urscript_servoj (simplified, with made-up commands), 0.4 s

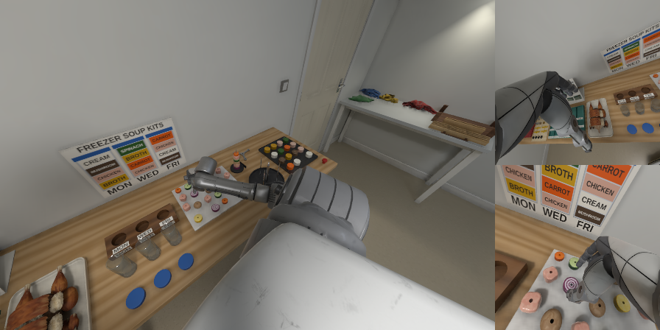R joints 10 37 -16 97 20 -59 55, 638 -401 81, 12 26 -96, 90 -43 -1, 34, tips 13 15 134, 16 84 135, 7 47 80, -11 43 71. L joints 112 67 -61 114 -87 97 -107, 474 119 635, 0 0 -100, -100 0 0, 104, tips 9 10 133, 25 -112 135, 6 -113 135, -11 -113 131. Torso joints 921. Base. Head -59 43. Camera 98 -72 765, 37 -63 -68, -86 -51 0
right: servoj([0.1787, 0.6389, -0.2766, 1.6895, 0.3570, -1.0372, 0.9626])
right: rq_move(171)
right: set_thumb([0.013, 0.015, 0.134])
right: set_index([0.016, 0.084, 0.135])
right: set_middle([0.007, 0.047, 0.080])
right: set_ring([-0.011, 0.043, 0.071])
left: servoj([1.9527, 1.1660, -1.0638, 1.9838, -1.5147, 1.6954, -1.8697])
left: rq_move(0)
left: set_thumb([0.009, 0.010, 0.133])
left: set_index([0.025, -0.112, 0.135])
left: set_middle([0.006, -0.113, 0.135])
left: set_ring([-0.011, -0.113, 0.131])
set_torso([0.921])
set_base([0.000, 0.000, 0.0000])
set_head([-1.0323, 0.7512])

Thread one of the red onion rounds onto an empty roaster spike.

right: servoj([0.1750, 0.6274, -0.2794, 1.6654, 0.3416, -1.0109, 0.9602])
right: rq_move(170)
right: set_thumb([0.013, 0.015, 0.133])
right: set_index([0.016, 0.085, 0.136])
right: set_middle([0.007, 0.046, 0.080])
right: set_ring([-0.011, 0.043, 0.072])
set_base([0.000, 0.000, 0.0001])
